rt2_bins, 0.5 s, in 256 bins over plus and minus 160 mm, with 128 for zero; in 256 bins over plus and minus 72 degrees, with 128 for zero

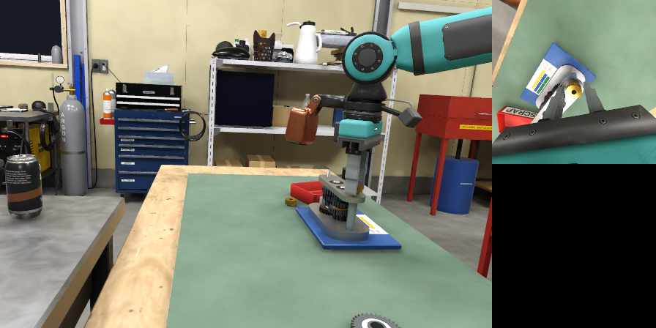R 466 -457 927, 0 0 -100, 85 52 0, 36. Camera 951 54 1098, -44 -87 -21, -90 44 5

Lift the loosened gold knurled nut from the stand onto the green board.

0 127 128 128 128 128 75 171
